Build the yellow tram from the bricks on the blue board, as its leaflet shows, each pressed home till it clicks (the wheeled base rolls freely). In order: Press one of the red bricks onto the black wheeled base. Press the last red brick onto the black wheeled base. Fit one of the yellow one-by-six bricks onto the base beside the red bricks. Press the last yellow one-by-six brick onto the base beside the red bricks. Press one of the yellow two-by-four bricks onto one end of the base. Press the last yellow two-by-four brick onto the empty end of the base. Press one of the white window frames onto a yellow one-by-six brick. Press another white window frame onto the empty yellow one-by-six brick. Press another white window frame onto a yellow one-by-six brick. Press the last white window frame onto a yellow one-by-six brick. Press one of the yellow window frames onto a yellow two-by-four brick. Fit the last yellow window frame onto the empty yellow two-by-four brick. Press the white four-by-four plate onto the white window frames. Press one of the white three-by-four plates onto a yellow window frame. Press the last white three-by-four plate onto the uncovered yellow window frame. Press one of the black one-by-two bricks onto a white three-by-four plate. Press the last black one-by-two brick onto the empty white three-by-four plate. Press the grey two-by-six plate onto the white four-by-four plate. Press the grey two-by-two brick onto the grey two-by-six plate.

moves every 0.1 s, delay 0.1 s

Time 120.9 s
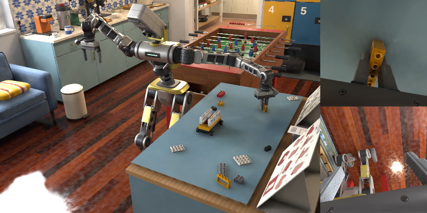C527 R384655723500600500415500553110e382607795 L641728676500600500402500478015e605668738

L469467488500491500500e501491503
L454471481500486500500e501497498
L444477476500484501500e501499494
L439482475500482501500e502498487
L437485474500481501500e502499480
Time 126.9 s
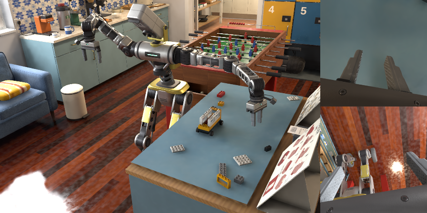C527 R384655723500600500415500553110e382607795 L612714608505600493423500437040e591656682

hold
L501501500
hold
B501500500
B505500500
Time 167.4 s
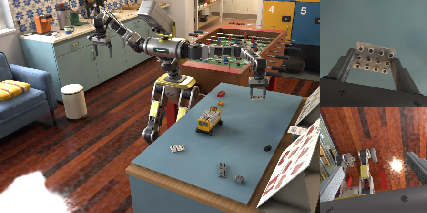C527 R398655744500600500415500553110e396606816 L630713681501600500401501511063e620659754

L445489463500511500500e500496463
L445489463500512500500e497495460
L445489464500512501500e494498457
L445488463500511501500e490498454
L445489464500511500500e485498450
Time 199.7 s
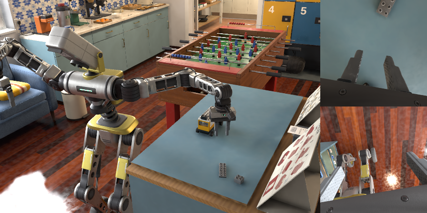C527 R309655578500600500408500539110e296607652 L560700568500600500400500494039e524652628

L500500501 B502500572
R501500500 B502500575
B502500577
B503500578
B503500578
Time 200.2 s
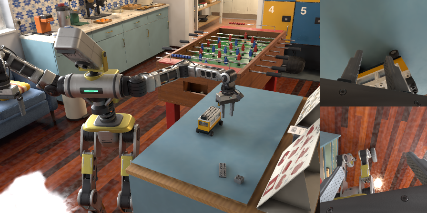C527 R327655554500600500401500515110e297607619 L573700608500600500405500469039e522652659

L500500500 B502500576
B502500573
B502500569
B502501564
B502501557
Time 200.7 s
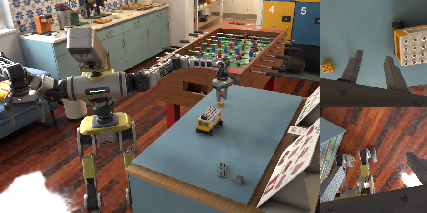C527 R357655532500600500401500483110e307607587 L574700660500600500419500441039e511652690

R500500500 B501500550
R499500500 L500500499 B501500542
B501500533
B501500523
L500500499 B500500513
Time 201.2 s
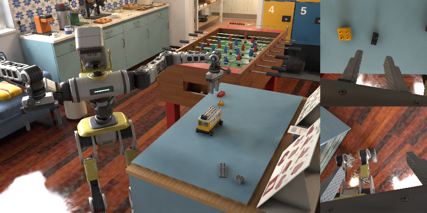C527 R375655524500600500406500467110e318607569 L568700686500600500430500428039e500652707

R498500500 L500500498
L501500499
hold
hold
hold
L501517496500501500500
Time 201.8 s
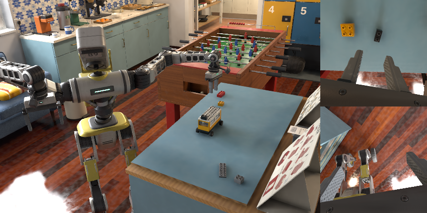C527 R376655524500600500406500466110e319607567 L567700688500600500431500427039e499652709

L501535492
L502539491500502500500
Re500500500 L501534492e503513498
L500520495
hold
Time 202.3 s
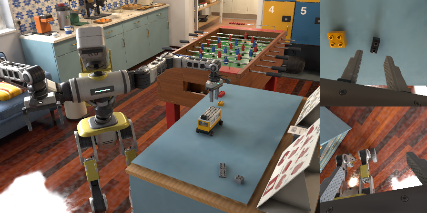C527 R376655524500600500406500466110e319607567 L568716684500600500430500429039e500657708

L500500500
hold
L500502500
L501511500
L501520500
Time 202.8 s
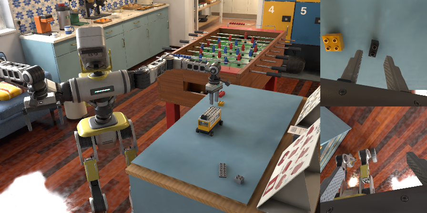C527 R376655524500600500406500466110e319607567 L568718684500600500430500429039e500657708

L500522500
L500520500
L500513500
L500506500
L500502500
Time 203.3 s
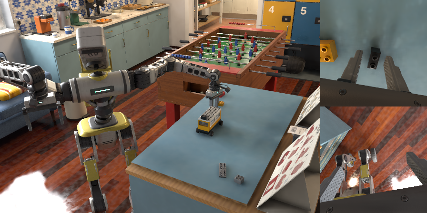C527 R376655524500600500406500466110e319607567 L568728684500600500430500429039e501660707

hold
hold
L500500500500500500462
hold
hold
hold
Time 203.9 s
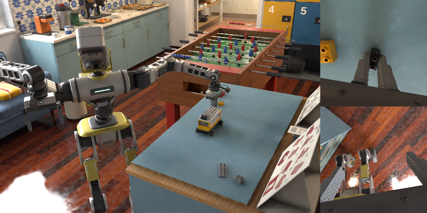C527 R376655524500600500406500466110e319607567 L568728684500600500430500429015e501660707

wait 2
L499486497e498500501
L499472491500499500500
L497464479500496500500
L496462467500495500500
L495464457500493500500e513492493
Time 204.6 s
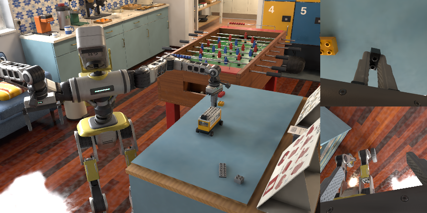C527 R376655524500600500406500466110e319607567 L568718679500600500432500427015e501657708

Re500500500 L494468450500492501500e518495489
L494471447500492501500e522495485
L494475449500492500500e523496483
L495483459500494500500
L496492471500496500500
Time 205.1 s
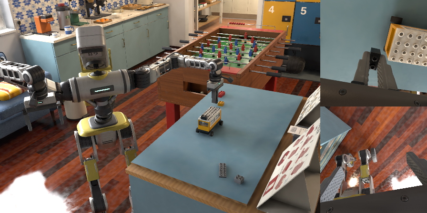C527 R376655523500600500406500466110e319606566 L565702655500600500441500419015e511654701

L498497485499497500500
L499499496499499500500
L500500500
hold
hold
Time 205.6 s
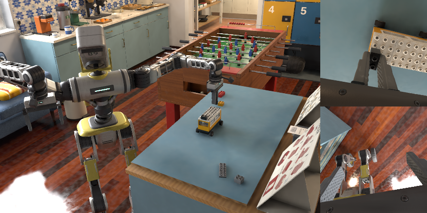C527 R376655524500600500406500466110e319606566 L563698645500600500446500416015e515653698

hold
hold
L502508499
L503514498
L502512499500501500500
L501506500
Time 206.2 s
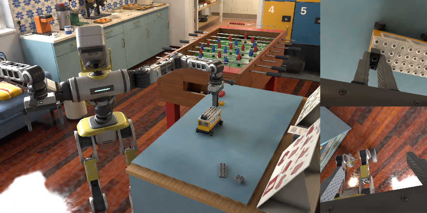C527 R376655524500600500406500466110e319606566 L564702644500600500446500416015e515653697

L500504500
L500503500
L500503500
L500504500
hold
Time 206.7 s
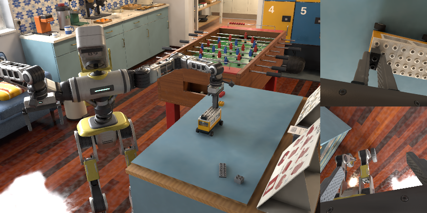C527 R376655524500600500406500466110e319606566 L564704644500600500445500416015e515653697

hold
hold
L500506500
L500509500
hold
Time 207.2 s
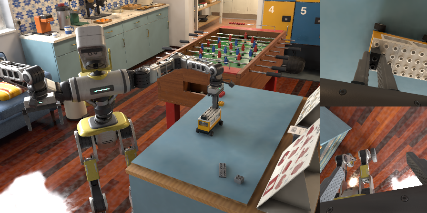C527 R376655524500600500406500466110e319606566 L564704644500600500445500416015e515653697

hold
hold
L501504502
L501501502e500505500
Le500504500
